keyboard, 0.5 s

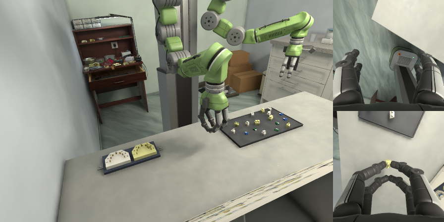R 140 407 559, 1 100 0, 64 -1 -77, 7, tips 18 -11 146, 18 11 146, -18 6 144, -18 -6 144. L 661 382 1010, 0 100 0, -66 0 -75, 126, tips 18 74 147, 18 -74 147, -18 -74 147, -18 74 147. Base. Camera 504, -4 50 86, 100 7 0

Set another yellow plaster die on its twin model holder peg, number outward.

R> a141 r1 w3 e31 x7
